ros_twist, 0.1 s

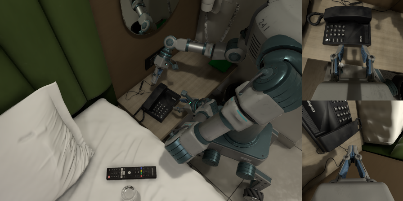R 511 -36 126, 15 70 -70, 42 60 68, 0. L 341 32 86, 69 -25 -68, -25 -96 10, 50. Base. Camera 203 656 1106, 23 -49 -84, -92 -40 -3

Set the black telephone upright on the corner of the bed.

right_twist: {linear: {x: 0.032, y: 0.027, z: -0.059}, angular: {x: -0.18, y: -0.34, z: 0.50}}
right_gripper: {position: 0.000}
left_twist: {linear: {x: 0.017, y: -0.005, z: -0.079}, angular: {x: 0.00, y: 0.00, z: 0.00}}
left_gripper: {position: 0.050}
cmd_vel: {linear: {x: 0.000, y: 0.000}, angular: {z: 0.00}}
